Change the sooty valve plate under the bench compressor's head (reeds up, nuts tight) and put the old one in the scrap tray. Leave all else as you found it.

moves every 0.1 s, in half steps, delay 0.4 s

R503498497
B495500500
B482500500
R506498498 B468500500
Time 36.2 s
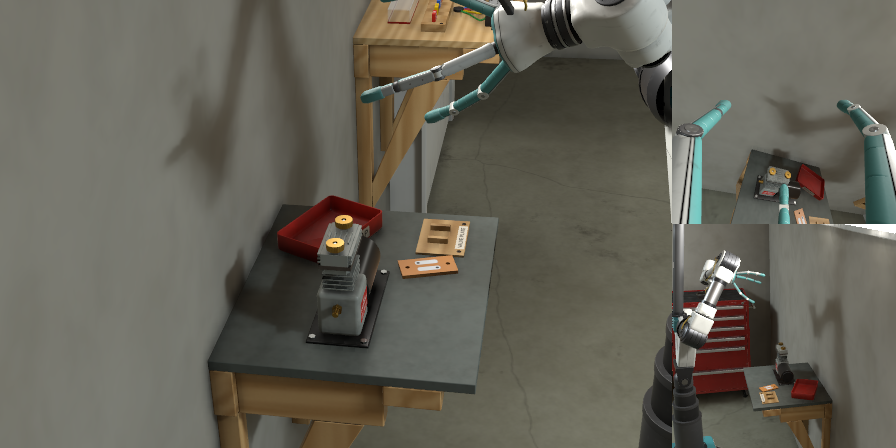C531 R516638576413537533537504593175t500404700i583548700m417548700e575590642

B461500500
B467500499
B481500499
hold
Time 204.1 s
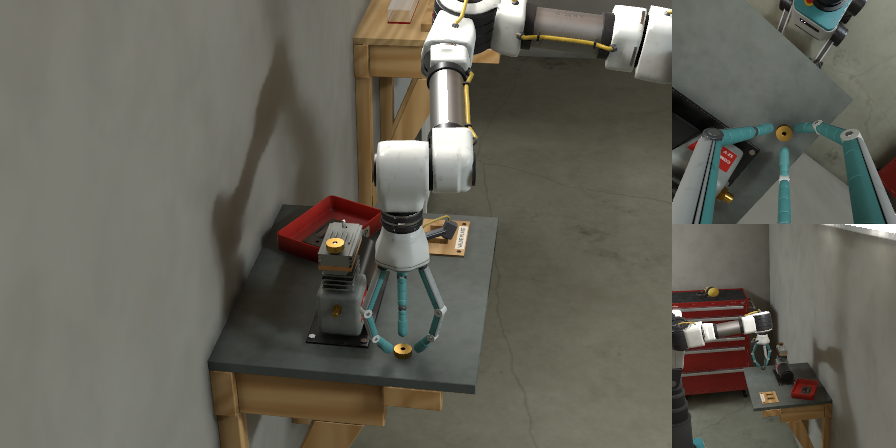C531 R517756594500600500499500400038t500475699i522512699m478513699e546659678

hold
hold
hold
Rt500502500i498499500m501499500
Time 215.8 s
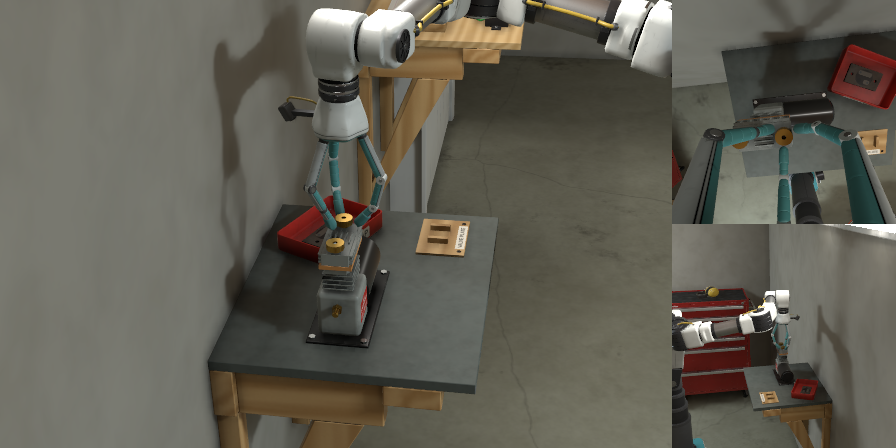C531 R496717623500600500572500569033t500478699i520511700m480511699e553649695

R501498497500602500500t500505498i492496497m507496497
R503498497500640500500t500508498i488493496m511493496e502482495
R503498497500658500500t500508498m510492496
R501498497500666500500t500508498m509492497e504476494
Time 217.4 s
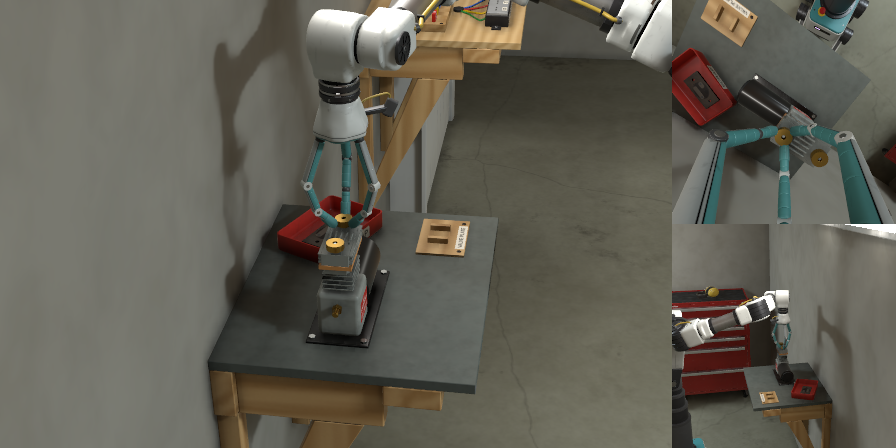C531 R496717623500600500468500405021t500483698i514509699m485509699e556636692

R502498499500668500500
R504498499500668500500e513462478
R504498499500668500500m510489496e514460475
R504498499500668500500
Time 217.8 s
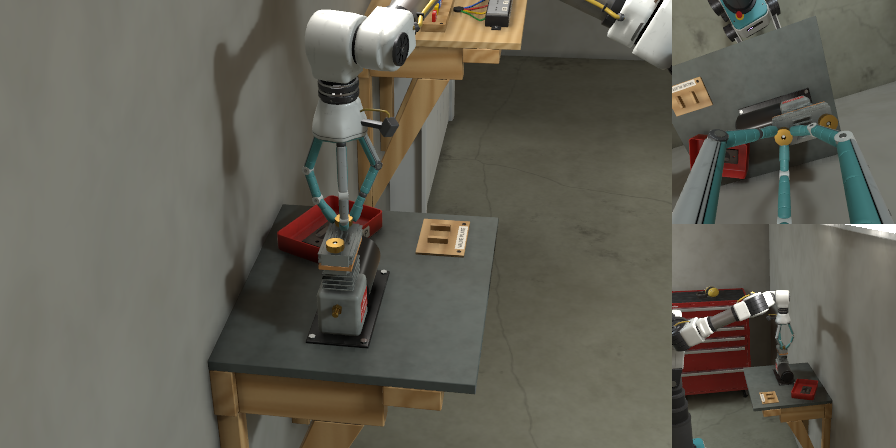C531 R496717623500600500406500466021t500483698i514508699m485509699e557630690

R504498499500668500500e515458466
R504498499500668500500
R503496497500660500500e518456459
R503498497500618500500
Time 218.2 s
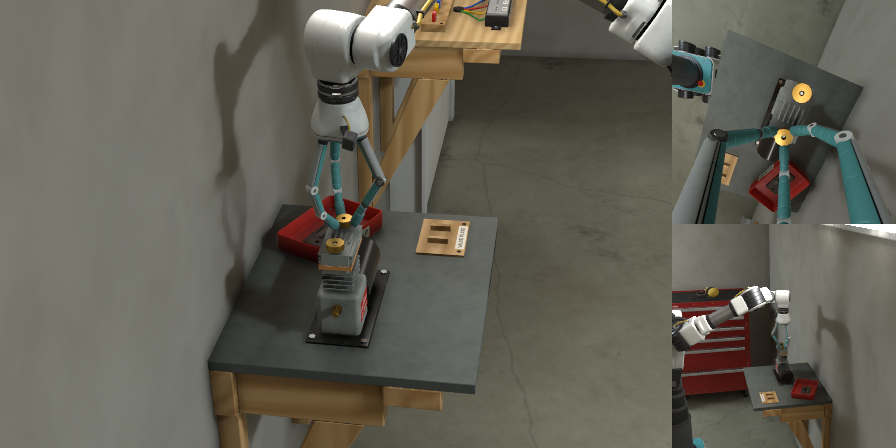C531 R495718623500600500415500552021t500483698i514508699m485509699e560624686

R503496497501570502500
hold
hold
hold
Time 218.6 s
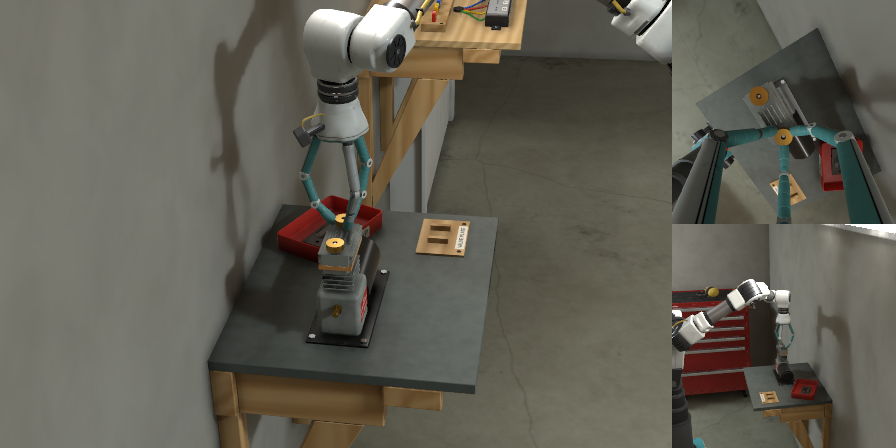C531 R495718623500600500482500598021t500483698i514508699m485509699e562617680

hold
R503496497500496500500t500507498i492494497m507492496
R503496497500488500500t500502499i497498499m503497499
R503496497500468500500t500499500i501500500m499500500
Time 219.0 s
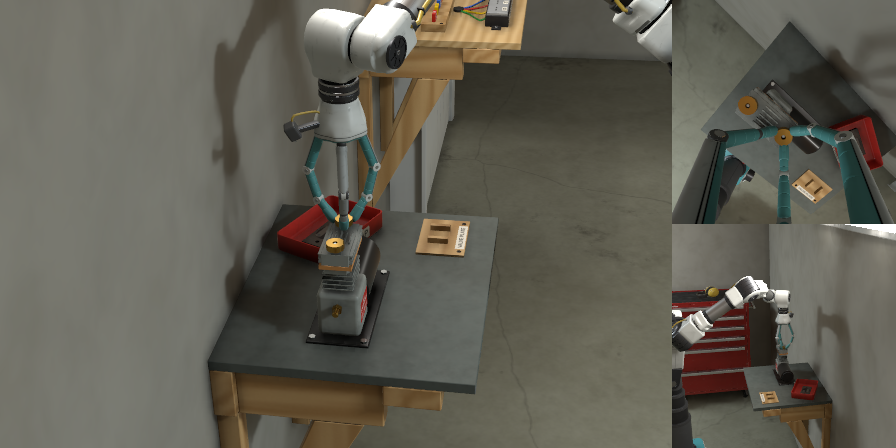C531 R495717623500600500495500600021t500483698i514508699m485509699e563616679

R503496497500442500500t500499500i501500500m499501500
R503496497500406500500t500498500i501500500m499501500e486534529
R501498497500374500500t500497500i502500500m498501500
R502498499500354500500t500498500m498501500e482546535
R502498499500344500500i502501500m498501500
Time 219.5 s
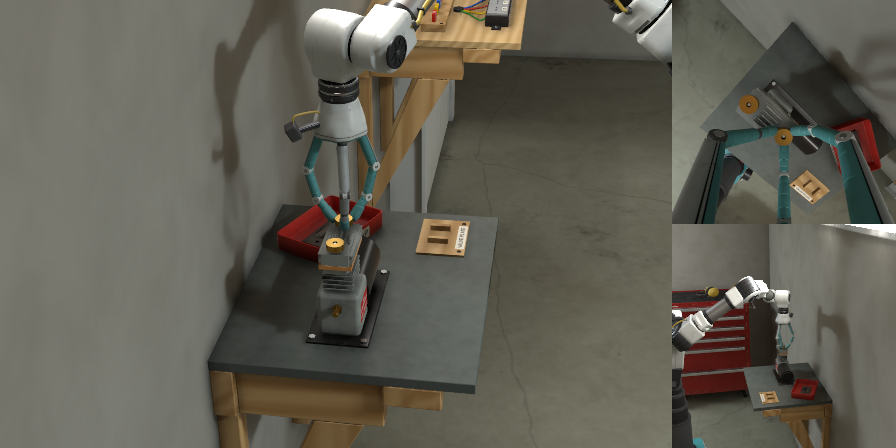C531 R496717623500600500486500599024t500482698i515510699m484509699e563617680

R502498499500342500500t500499500i502501500m498501500e483544528
R504498499500340500500t500498501i502501500
R502498499500340500500i502501500e485542523
R501498497500338500500
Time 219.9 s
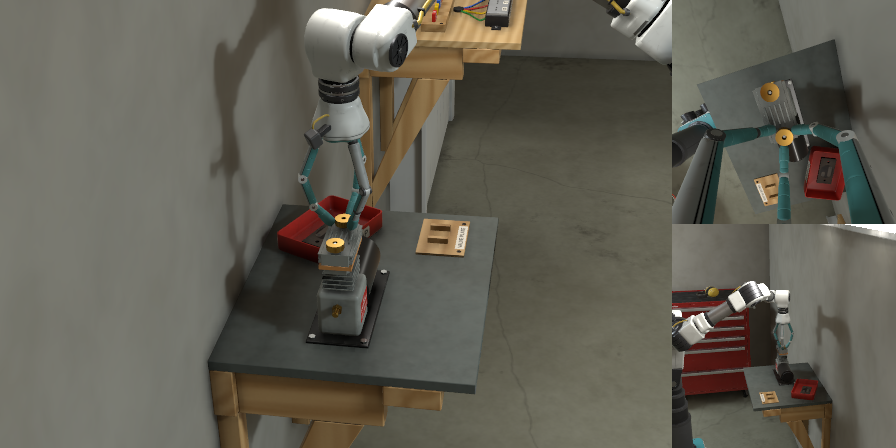C531 R496717623500600500429500571029t500479698i517510699m482511699e560623685

R501498497501338502500e488540520
R503498497501338502500
R504498499501338502500e489538517
R502498499500340500500
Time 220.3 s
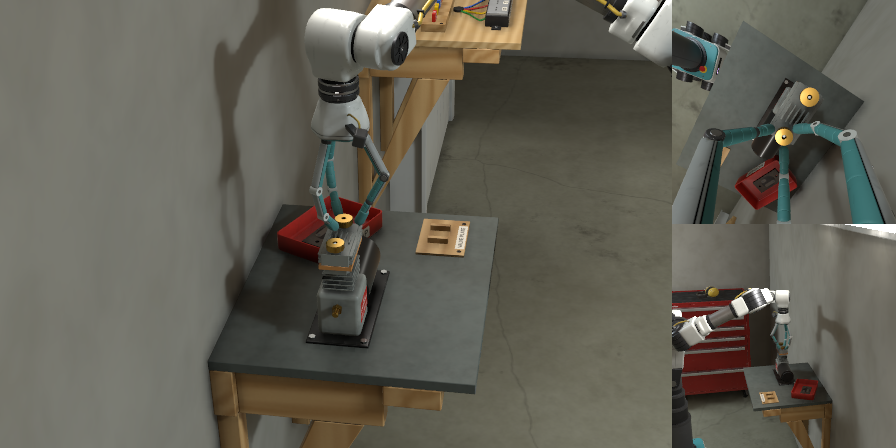C531 R496717623500600500400500493033t500477699i520511699m480511699e558629689

R502498499502340499500e488536509
R501498497502340499500
R501498497501338502500e492528507
R503498497500338500500
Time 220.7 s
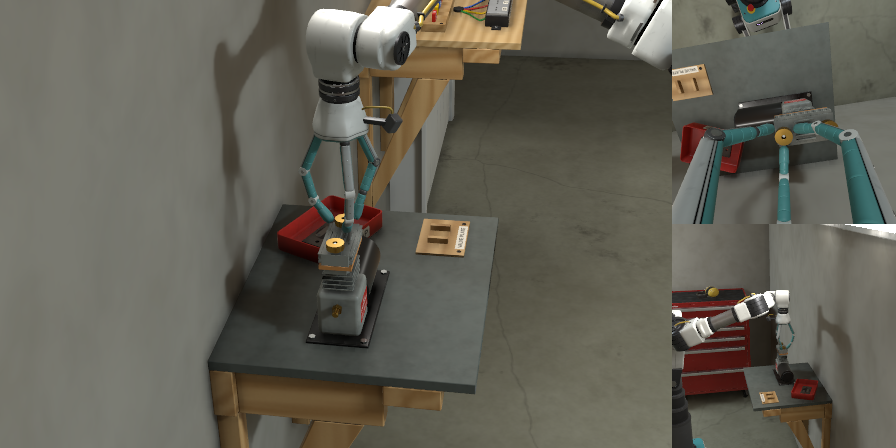C531 R496717623500600500440500420033t500477699i520512699m480511699e556635692

R502498499500338500500
R502496499500338500500e491528506
R504498499500340500500
R503496497501340502500
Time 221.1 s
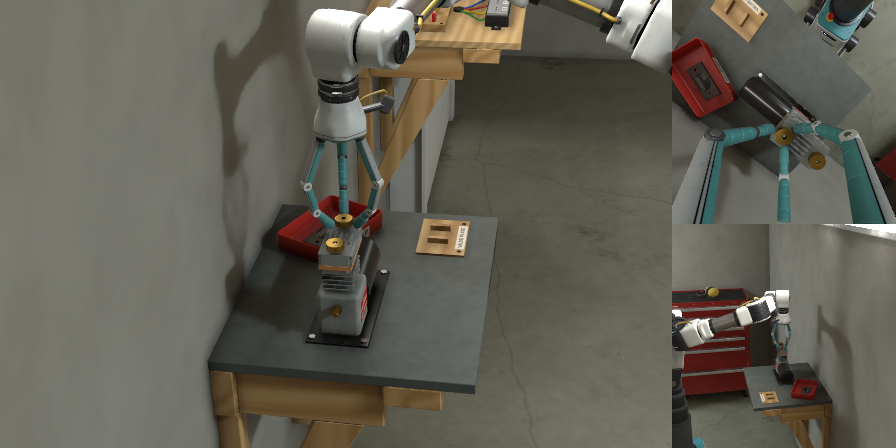C531 R496717623500600500522500402033t500477699i520512699m480511699e555640694

R503498497501340502500e493530505
R501498497501338502500
R502498499500338500500e494524502
R504498499500346500500
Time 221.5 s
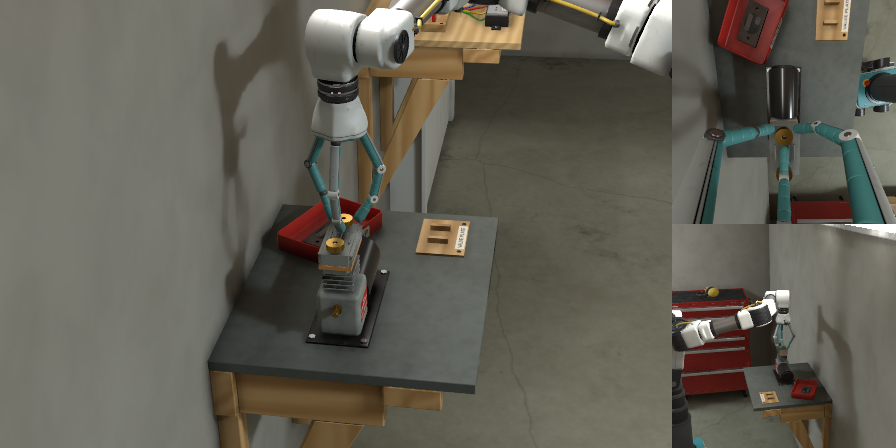C531 R496717623500600500588500453033t500477699i520512699m480511699e554644695

R502498499500386500500
hold
hold
hold
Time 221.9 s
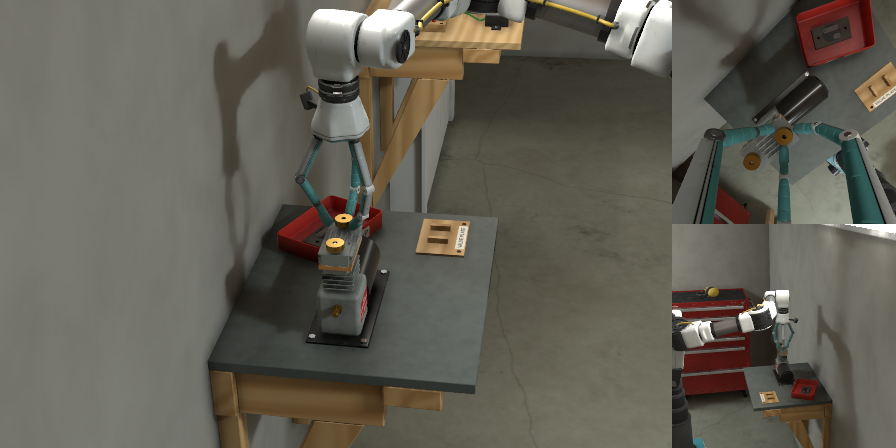C531 R496717623500600500593500536033t500477699i520512699m480511699e553648695

hold
hold
R501498497500502500500t500503500i498499500m502499500
R501498497500506500500t500505500i496498500m504498500
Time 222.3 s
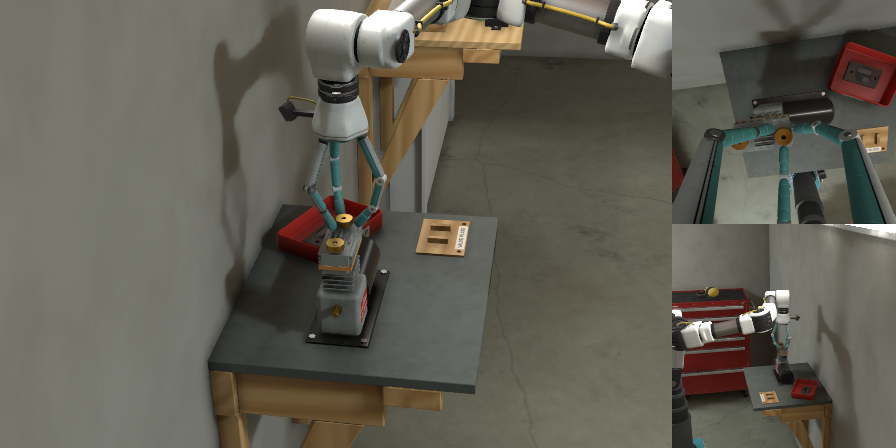C531 R496717623500600500573500569033t500477699i520512699m480511699e553650695

R501498497500508500500t500505500i496498500
R503498497500516500500t500503500i496498500m503498500e503492501
R503498497501556502500t500504499i496497499m504497499
R503498497501602502500t500506498i494496498m507496498
R501498497500640500500t500505498i495497498m506496498e502482495
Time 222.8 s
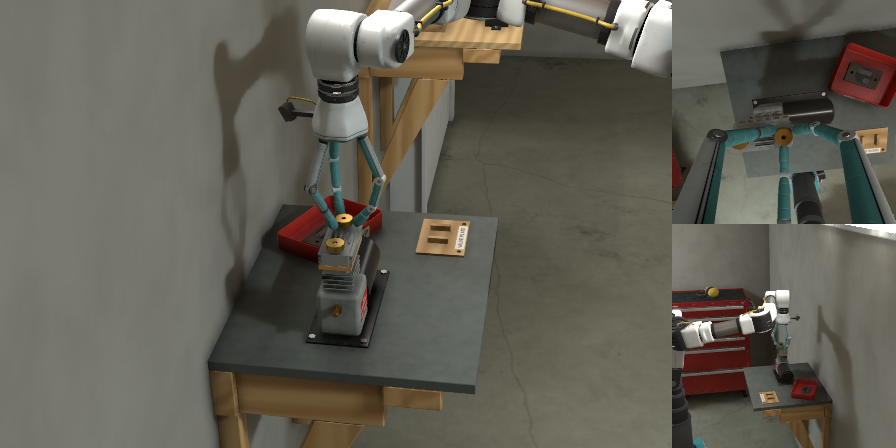C531 R496717623500600500574500568026t500481700i517510699m483510699e553650695

R502498499500658500500t500505498i492497497m506496498
R502498499500666500500t500506498i491497497m507495497e505474496
R504498499500668500500
R504498499500668500500
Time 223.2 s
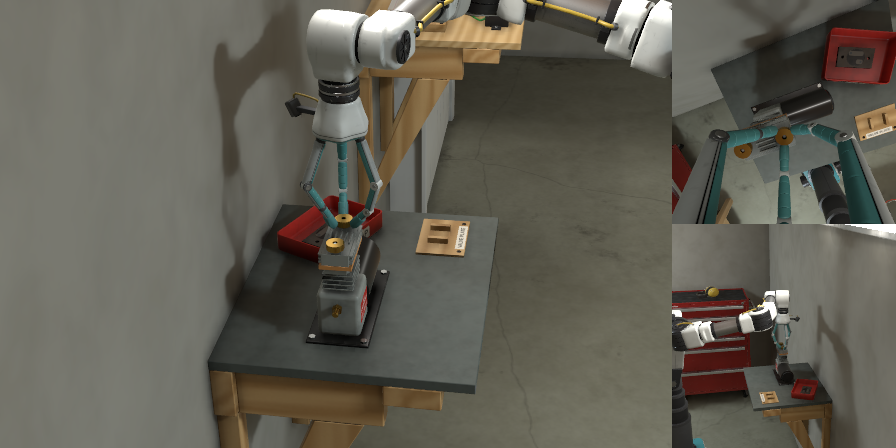C531 R496717623500600500595500532022t500483699i516508699m485509699e553648695

R504498499500668500500e506474493
R504498499500668500500
R504496499500668500500e508470493
R503496497500668500500t500506498i491496497m508496497e507472491
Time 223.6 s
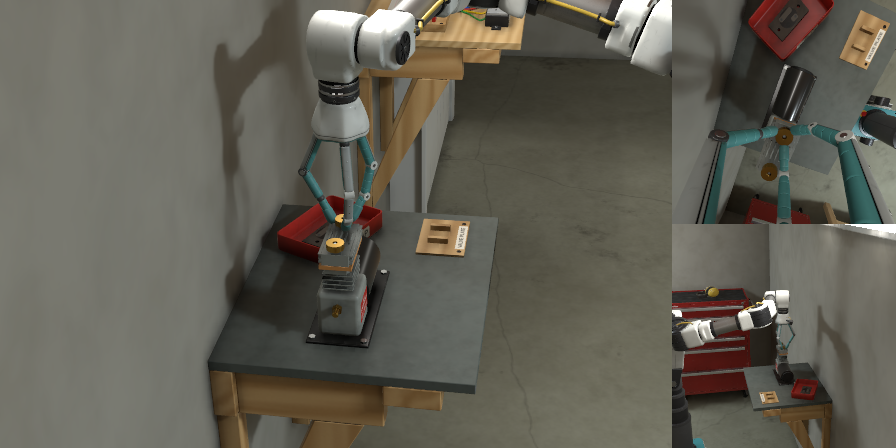C531 R495718623500600500585500447022t500483699i515508699m485509699e554644695

R503496497500668500500t500507498i491495497m509495497
R503498497500668500500e508470488
R501498497498668501500
R501496497498668501500e509464486
